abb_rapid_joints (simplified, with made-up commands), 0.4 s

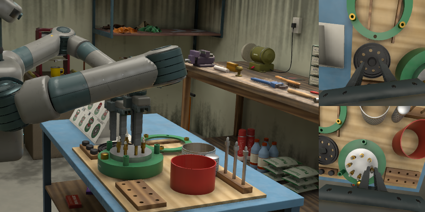R joints 109 23 -102 113 -76 80 -93, 515 -44 132, 0 0 -100, 0 -100 0, 15. L joints 111 43 -119 116 -83 71 -97, 544 229 56, 0 0 -100, 26 -97 0, 52. Torso joints 625. Base. Camera -115 -1632 646, 40 89 -22, 92 -40 4
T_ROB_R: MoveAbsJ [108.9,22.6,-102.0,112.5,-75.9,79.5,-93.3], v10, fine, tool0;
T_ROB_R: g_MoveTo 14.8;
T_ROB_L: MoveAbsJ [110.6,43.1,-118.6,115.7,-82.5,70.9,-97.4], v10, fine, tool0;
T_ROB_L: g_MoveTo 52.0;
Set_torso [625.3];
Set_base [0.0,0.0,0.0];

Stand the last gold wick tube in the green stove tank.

T_ROB_R: MoveAbsJ [108.0,22.5,-102.5,112.9,-77.1,78.9,-92.8], v30, fine, tool0;
T_ROB_R: g_MoveTo 8.6;
Set_base [0.0,-0.1,0.0];
